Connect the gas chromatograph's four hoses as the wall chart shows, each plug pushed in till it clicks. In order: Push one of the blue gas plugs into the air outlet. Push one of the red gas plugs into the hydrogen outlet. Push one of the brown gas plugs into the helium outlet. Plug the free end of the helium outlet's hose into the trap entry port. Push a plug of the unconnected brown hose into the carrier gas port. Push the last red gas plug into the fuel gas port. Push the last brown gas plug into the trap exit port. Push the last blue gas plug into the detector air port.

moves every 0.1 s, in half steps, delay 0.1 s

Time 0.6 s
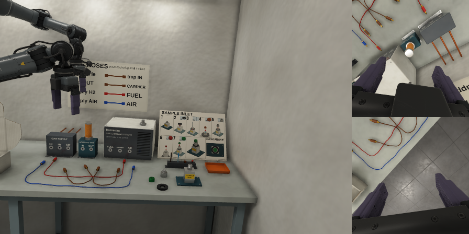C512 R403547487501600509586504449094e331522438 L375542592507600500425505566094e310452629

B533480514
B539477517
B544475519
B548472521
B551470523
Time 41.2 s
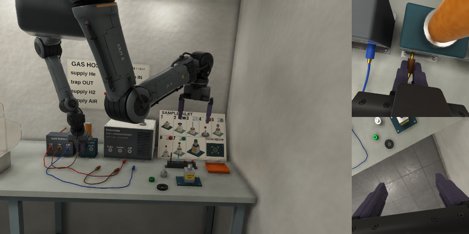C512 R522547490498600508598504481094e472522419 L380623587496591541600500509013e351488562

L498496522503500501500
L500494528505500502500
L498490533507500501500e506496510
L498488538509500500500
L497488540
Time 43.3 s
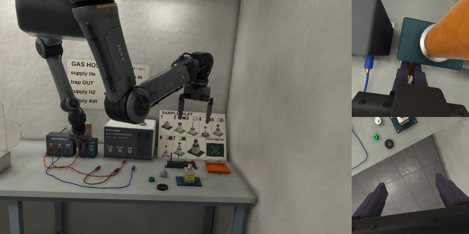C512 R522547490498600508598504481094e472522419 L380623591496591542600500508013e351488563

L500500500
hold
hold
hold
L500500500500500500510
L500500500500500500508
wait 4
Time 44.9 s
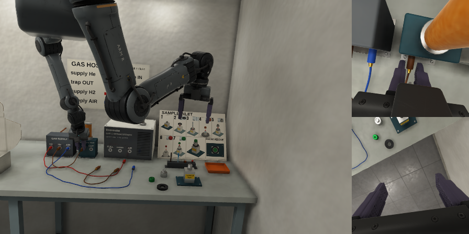C512 R522546490498600508598504481094e472522419 L379620588496591541600500508021e350485564

L417490471
L404502469
L403504470
L420516481e485510481
L445534496e493528474
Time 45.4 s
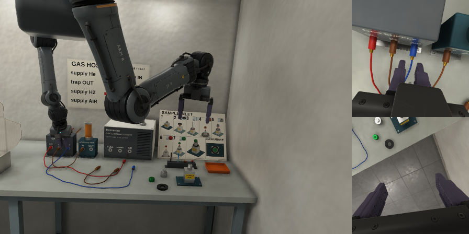C512 R522547490498600508598504481094e472522419 L357617579497592540600500508021e344478563

L473538508e499536473
L489532509e503530480
L498520508
hold
L501500502
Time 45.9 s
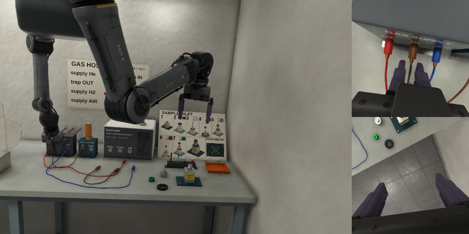C512 R522547490498600508598504481094e472522419 L349625580497592540600500508021e343485557

hold
L500500500500500500489
L500500500
hold
hold
hold
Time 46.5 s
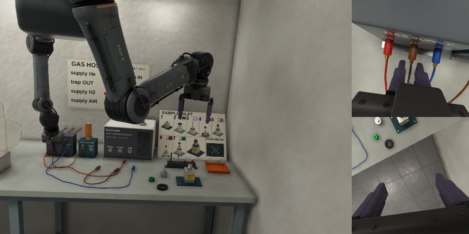C512 R522547490498600508598504481094e472522419 L349625580497592540600500508020e343485557

hold
hold
L499498507503500501500
L498496517
L499494523504500500500
L497492531507500501500
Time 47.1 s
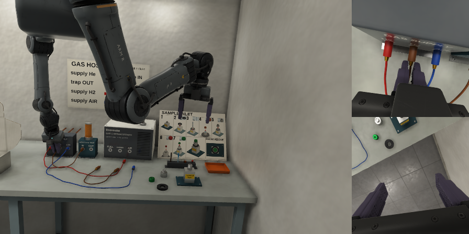C512 R522547490498600508598504481094e472522419 L349625581496591541600500508010e343485558

L496490539
L496488546510500501500
L496486550
L497484559512500500500
L496482562513500502500
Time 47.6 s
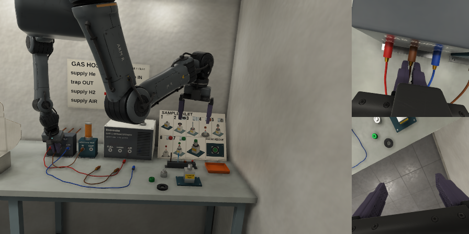C512 R522547489498600508598504481094e472522419 L349625582497591541600500508010e343484558

hold
L495486553512500500500
L498490538509500500500
L498496522505498502500
L500500504503498501500
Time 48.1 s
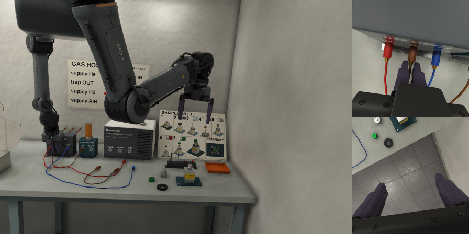C512 R522547489498600508598504481094e472522419 L349625582497591540600500507010e343484558

L502500499503500501500
L502502499
hold
hold
L501498497500500500513
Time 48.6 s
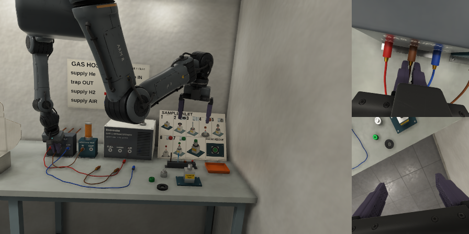C512 R522547490498600508598504481094e472522419 L349625581496591541600500508010e343485557

L502488495
L503478489
L521468481500502500500e505474525
L548466471500506500500e507474526
L577480470500508500500
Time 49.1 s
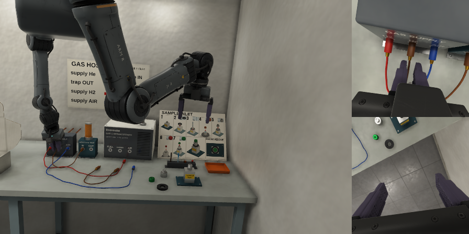C512 R522547490498600508598504481094e472522419 L351620578497591541600500507023e343481560

L594498470500510500500
L603506472500512500500
L603504472500514500500
L603504472500514500500
L602504470500514500500
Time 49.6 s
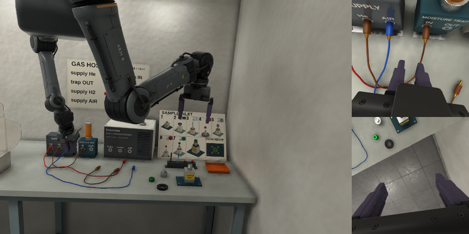C512 R522547490498600508598504481094e472522419 L376619570501591541600501497023e346485561

L602504470499512498500e526538493
L603504472499512498500e530538492
L603504472500514500500e533542489
L602504470500514500500e535544485
L602504470500512500500e539544483
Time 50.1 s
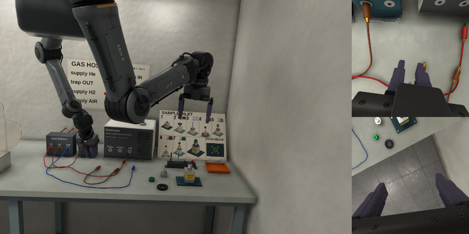C512 R522546490498600508598504481094e472522419 L402619563506591541599500486023e353495558

L600504474500512500500e543544483
L592508476500512500500e543542483
L580510478500510500500e541536484
L556508482499508498500
L534506490
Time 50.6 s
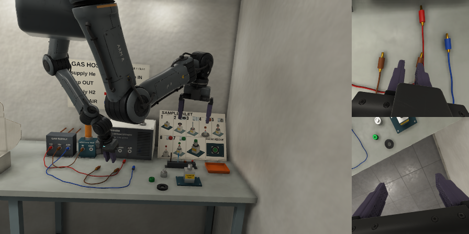C512 R522547490498600508598504481094e472522419 L431621555511591540596500473023e365507553

L511504496
hold
L500500500
hold
L500502500500500500496
L499512503500502500500
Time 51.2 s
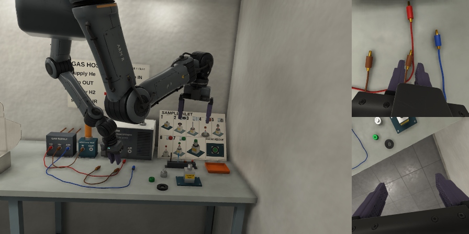C512 R522547490498600508598504481094e472522419 L436622553512591539596500471023e367509552

L499522503500504500500
L500534504500506500500
L501542506
L503536505500502500500
L500524504
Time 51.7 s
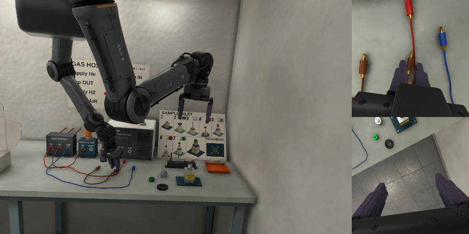C512 R522547490498600508598504481094e472522419 L436631555513591539595500468019e370512549

L493512504
L489504504
L487500505
L487500505
L490504503
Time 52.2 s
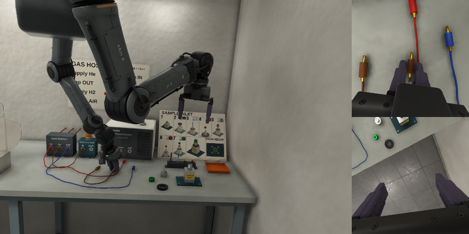C512 R522547490498600508598504481094e472522419 L434633556513591539595500468019e371513548

L496508500
hold
hold
hold
hold
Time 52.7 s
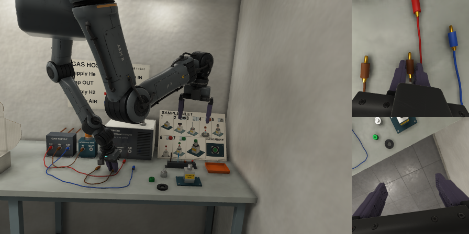C512 R522547490498600508598504481094e472522419 L433634556513591539595500468019e371513547

hold
hold
L500500500500486500500
L501500497500474500480e506510485
L502502495500480500500
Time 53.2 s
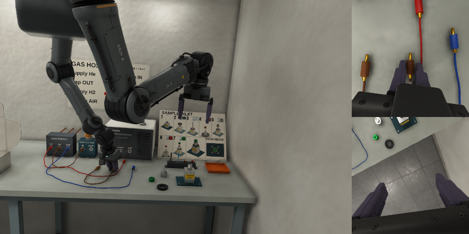C512 R522547490498600508598504481094e472522419 L433634556510591540597500475019e371514547

hold
hold
hold
hold
L498498501
L499490503500498500500
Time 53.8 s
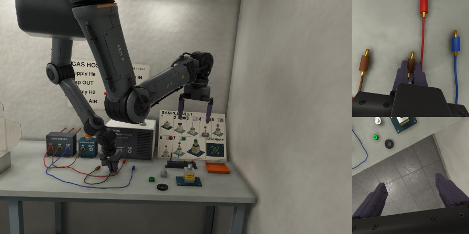C512 R522547490498600508598504481094e472522419 L433634555508591540598500480013e372515545

L499480507500496500500
L500464516500492500500
L497452527500488500500
L496458550500486500500
L497470573500484500500e486484517
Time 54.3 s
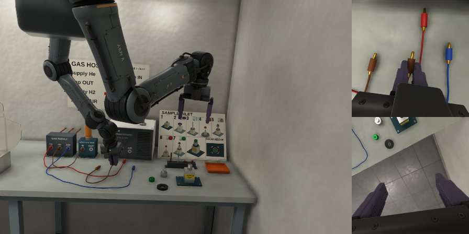C512 R522547490498600508598504481094e472522419 L432625560505591541599500488013e367511548

L498484586500484500500e498492513
L495496590500484500500e506498506
L496502578500488500500e512502505
L499504563500492500500e513502507
L499504544
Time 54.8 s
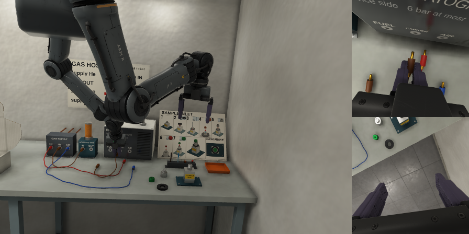C512 R522547490498600508598504481094e472522419 L431623583500591541600500501013e367509551

L499502526
L498500513
hold
hold
hold
L500500504
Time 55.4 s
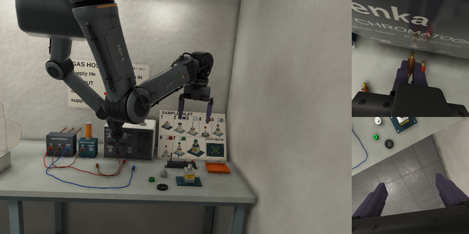C512 R522547490498600508598504481094e472522419 L431623588499591541600500502013e369510552

L501500511
L502500515
L500498516
L499498519
L499496523503500501500
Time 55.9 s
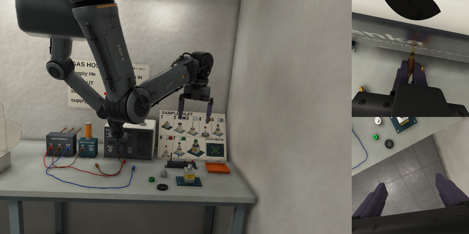C512 R522547490498600508598504481094e472522419 L431623591499591541600500502013e369510552

L500492525
L501490530504500500500
L501488538509500500500
L499486544
L500484546
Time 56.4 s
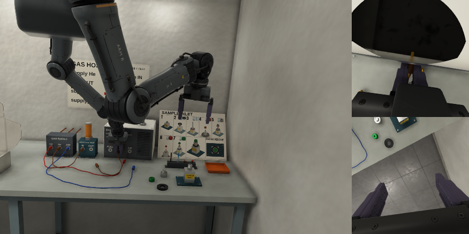C512 R522547489498600508598504481094e472522419 L431623593499591541600501501013e370509553

L500482548
L501482547
L500484541
L502490529
L502494515506498499500
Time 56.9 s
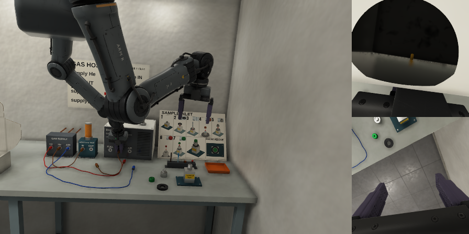C512 R522547489498600508598504481094e472522419 L431623594499591540600501501013e370509553

L502498503502498499500
L501502493500498500500
L502504492
hold
L500504491497502499500
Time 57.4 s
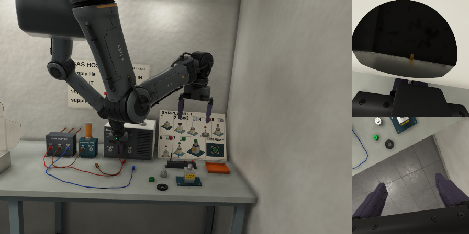C512 R522547491498600508598504481094e472522419 L431623594498591542600501503013e370510552

hold
hold
L501500497500500500500
hold
hold
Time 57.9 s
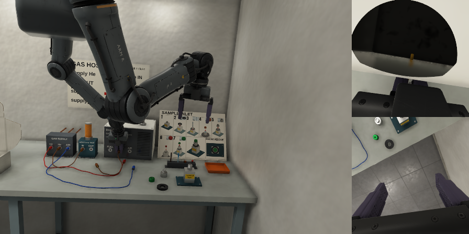C512 R522547490498600508598504481094e472522419 L431623594499591542600500502013e370510552

hold
L500500500
hold
hold
hold
L500500500500500500510
L500500500500500500507
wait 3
L501502490
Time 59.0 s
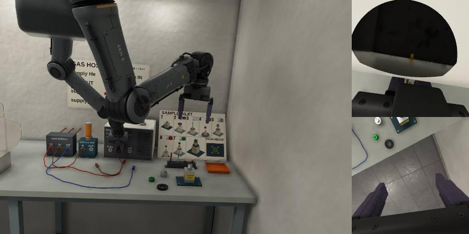C512 R522547490498600508598504481094e472522419 L431623594499591542600500502023e370510552

L501506474497500499500
L500508463
L501508465
L501504477
L500502488
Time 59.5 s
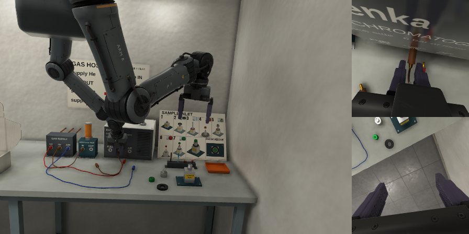C512 R522547490498600508598504481094e472522419 L431625588499591541600500502020e369511550

L499500498
L500500500500500500490
hold
hold
hold
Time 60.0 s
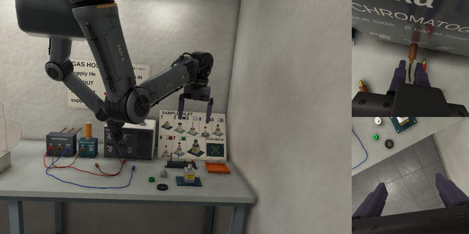C512 R522547490498600508598504481094e472522419 L431625586499591541600500502019e369511550

hold
L501500506
L500498516
L499494523503500501500
L500492528504500500500
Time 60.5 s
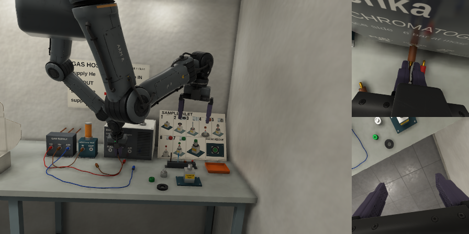C512 R522547490498600508598504481094e472522419 L431625587499591540600500502010e369511550

L499490535507500501500
L499488539
L499488544509498500500
L499484551
L498484554
